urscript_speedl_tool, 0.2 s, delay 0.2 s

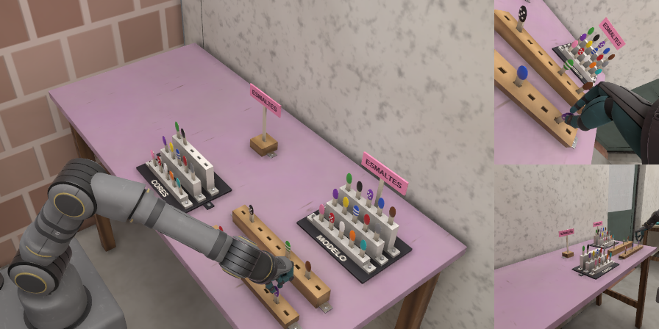R 67 970 713, 0 100 0, 81 0 59, 2, tips 13 29 105, 13 49 106, 5 36 62. Base. Camera 1046, 0 66 75, 100 0 0

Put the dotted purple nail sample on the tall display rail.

speedl(in_tool([0.002, 0.001, -0.002, 0.00, 0.00, 0.00]), a=5)
rq_move(255)
set_thumb([0.000, 0.006, -0.006])
set_index([0.000, 0.000, 0.000])
set_middle([0.000, 0.000, 0.000])
set_base([0.000, 0.000, 0.00])
